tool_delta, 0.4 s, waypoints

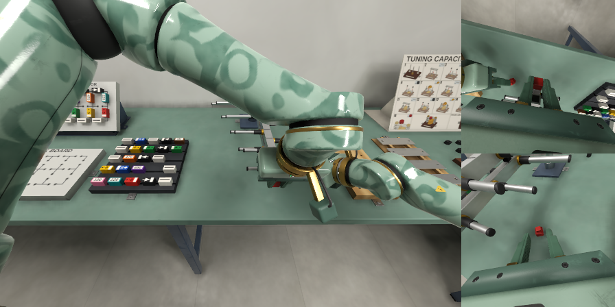R 210 378 351, -44 59 68, 84 1 54, 32. L 104 307 234, -1 94 33, -100 0 0, 19. Base. Head 17 43. Camera 432, 0 68 73, 100 0 0

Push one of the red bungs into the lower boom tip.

R501500507500500500500 L502500499500498500481 B500500500
